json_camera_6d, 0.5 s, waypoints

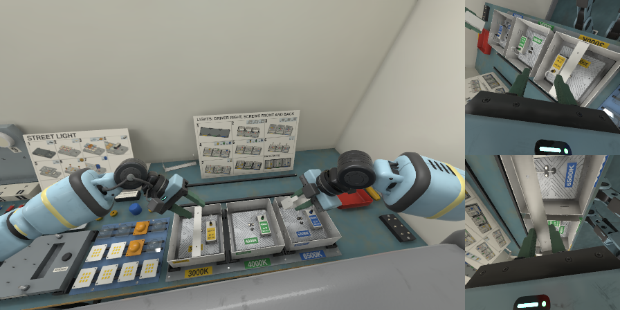R 214 158 516, -36 60 71, 25 80 -54, 26. L -120 171 492, 65 60 46, -73 66 18, 50. Base. Head -8 42. Camera 639, 0 -74 -67
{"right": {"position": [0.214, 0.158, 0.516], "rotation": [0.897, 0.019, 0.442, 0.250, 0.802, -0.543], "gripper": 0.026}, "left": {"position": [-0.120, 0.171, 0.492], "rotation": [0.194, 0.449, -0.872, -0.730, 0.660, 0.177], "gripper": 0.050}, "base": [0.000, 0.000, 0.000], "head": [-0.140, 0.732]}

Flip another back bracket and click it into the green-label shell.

{"right": {"position": [0.111, 0.135, 0.486], "rotation": [0.544, 0.011, 0.839, 0.271, 0.944, -0.187], "gripper": 0.000}, "left": {"position": [-0.120, 0.127, 0.477], "rotation": [0.114, 0.276, -0.954, -0.251, 0.938, 0.241], "gripper": 0.051}, "base": [0.000, 0.000, 0.000], "head": [-0.141, 0.730]}
